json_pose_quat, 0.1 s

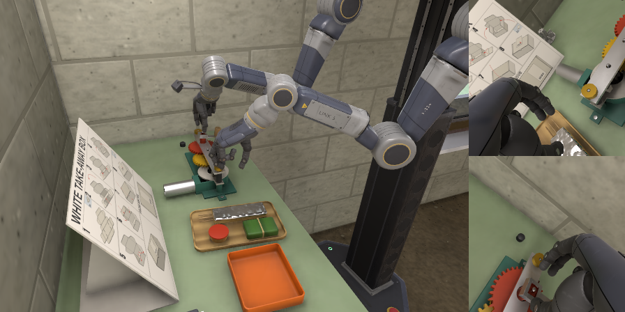R 486 -331 149, 0 -1 -100, -12 -99 1, 38, tips 15 21 124, 24 73 125, 6 73 125, -10 40 66, -22 39 60. L 507 -60 155, 0 0 -100, -84 54 0, 36, tips 15 -21 124, 24 -72 126, 7 -72 125, -10 -40 66, -22 -39 59. Base. Camera 820 583 601, -38 -77 -51, -90 44 1
{"right": {"position": [0.486, -0.331, 0.149], "rotation": [0.003, 0.998, -0.059, 0.001], "gripper": 0.038, "thumb": [0.015, 0.021, 0.124], "index": [0.024, 0.073, 0.125], "middle": [0.006, 0.073, 0.125], "ring": [-0.010, 0.040, 0.066], "little": [-0.022, 0.039, 0.060]}, "left": {"position": [0.507, -0.060, 0.155], "rotation": [0.001, 0.479, -0.878, 0.001], "gripper": 0.036, "thumb": [0.015, -0.021, 0.124], "index": [0.024, -0.072, 0.126], "middle": [0.007, -0.072, 0.125], "ring": [-0.010, -0.040, 0.066], "little": [-0.022, -0.039, 0.059]}, "base": [0.000, 0.000, 0.000]}

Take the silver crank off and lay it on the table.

{"right": {"position": [0.485, -0.326, 0.148], "rotation": [0.003, 0.998, -0.068, -0.001], "little": [-0.021, 0.039, 0.060]}, "left": {"thumb": [0.015, -0.022, 0.124], "index": [0.024, -0.071, 0.126], "middle": [0.006, -0.072, 0.125], "ring": [-0.010, -0.041, 0.066], "little": [-0.021, -0.039, 0.059]}}
